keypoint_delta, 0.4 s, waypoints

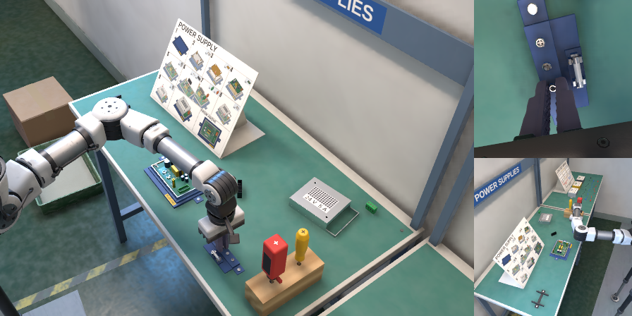R -36 1070 769, 0 100 0, -82 0 -57, 8. Base. Camera 1094, 0 70 72, 100 0 0

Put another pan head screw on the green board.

R499489500495499495509499504 B500500500
